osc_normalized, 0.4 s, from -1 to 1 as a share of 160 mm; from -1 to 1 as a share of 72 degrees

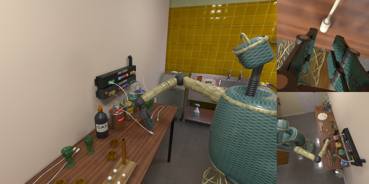R 645 -111 78, -51 2 -86, -5 -100 0, 30. Base. Camera 256 916 804, 42 -84 -35, -89 -45 1

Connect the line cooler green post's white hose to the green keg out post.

[-0.057, 0.010, -0.183, 0.003, -0.008, -0.010, 0.47, 0.000, 0.000, 0.000]
